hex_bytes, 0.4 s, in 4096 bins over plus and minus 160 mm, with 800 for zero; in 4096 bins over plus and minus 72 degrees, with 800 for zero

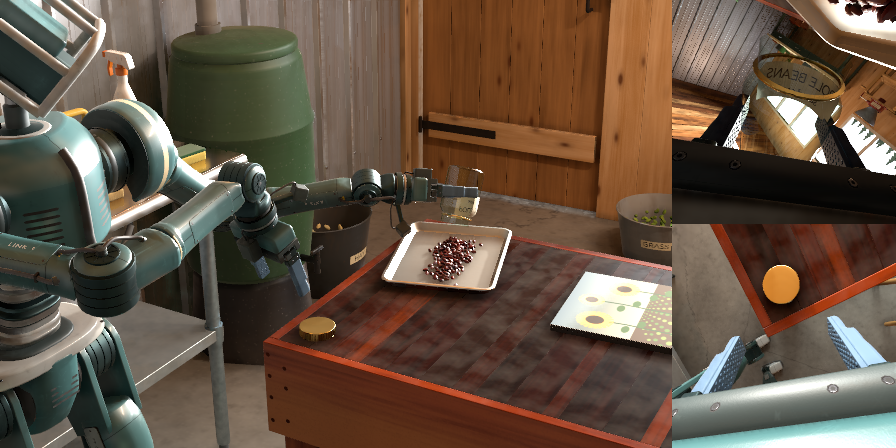R -115 770 1594, 24 94 25, 70 1 -71, 91. L 245 790 2015, 99 11 7, -11 38 92, 73. Camera 903, -1 39 92, 100 3 0

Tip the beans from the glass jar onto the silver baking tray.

8008008008008008002D581A72879D7E09B16316BF
